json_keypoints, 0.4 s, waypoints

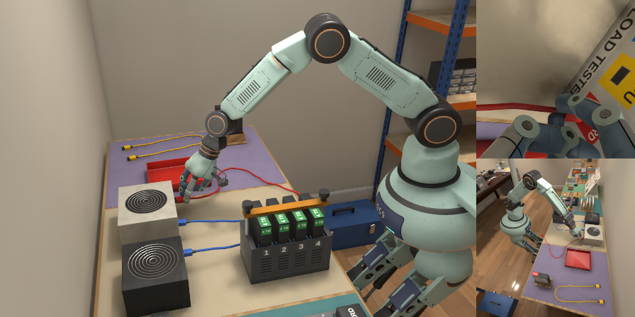R 623 -128 51, 43 2 -90, 90 5 43, 20, tips 0 29 102, 7 4 147, -14 9 149. Base. Camera 688 898 757, -18 -85 -49, -98 22 -2
{"arm": {"points": [571.1, -129.7, 158.9, 605.0, -128.4, 42.1, 640.7, -126.6, 59.2], "thumb": [0.0, 28.6, 102.5], "index": [7.2, 4.0, 147.2], "middle": [-14.0, 8.6, 148.8]}, "base": [0.0, 0.0, 0.000]}

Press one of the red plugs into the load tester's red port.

{"arm": {"points": [580.4, -123.6, 162.3, 615.9, -122.4, 46.1, 650.7, -120.7, 63.1], "thumb": [0.0, 28.7, 101.8], "index": [14.4, 7.9, 145.7], "middle": [-4.8, 3.0, 142.6]}, "base": [0.1, 0.0, 0.000]}
